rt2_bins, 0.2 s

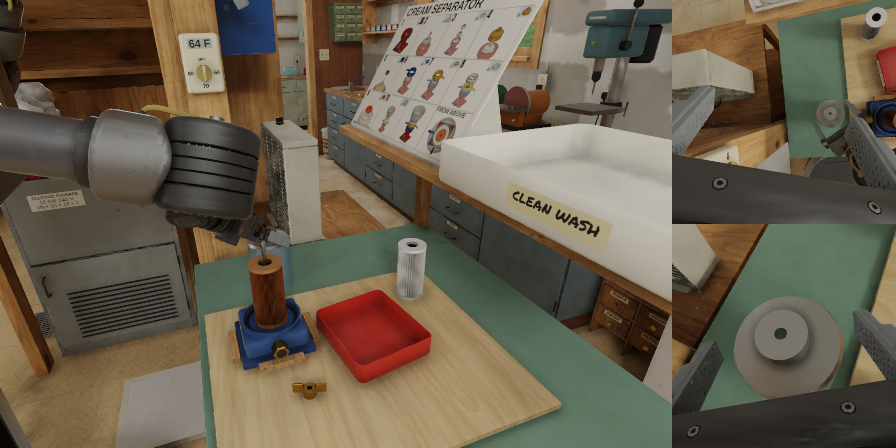R 544 -9 138, 69 37 -62, 48 -88 0, 110. L 563 25 605, 49 15 -86, -33 -88 -34, 110. Base. Camera 397 -792 521, 34 84 -42, 92 -38 -3

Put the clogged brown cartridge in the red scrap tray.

0 118 115 161 128 128 137 0 128 128 128 128 128 128 0 128 128 128
